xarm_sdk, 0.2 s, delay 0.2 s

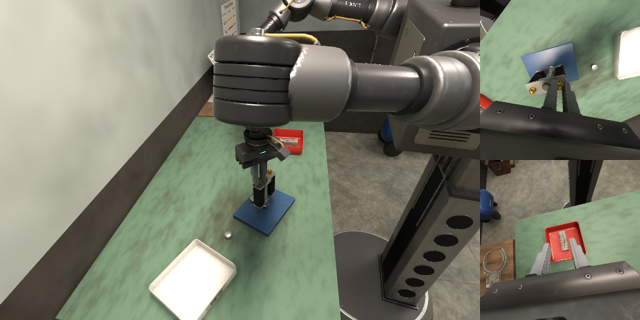R 483 -154 181, -64 -8 -77, -12 99 0, 36. L 447 244 162, 0 0 -100, 71 70 0, 11. Camera 299 743 640, 29 -73 -62, -94 -32 -7
right.set_servo_cartesian([482.7, -153.9, 181.3, -179.8, -40.0, -173.2])
right.set_gripper_position(280)
left.set_servo_cartesian([446.8, 243.6, 162.1, 179.9, -0.1, 134.6])
left.set_gripper_position(86)

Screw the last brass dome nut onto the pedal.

right.set_servo_cartesian([482.6, -153.7, 181.3, -179.8, -39.9, -173.1])
left.set_servo_cartesian([447.1, 243.3, 156.4, 179.9, -0.1, 133.6])
left.set_gripper_position(2)
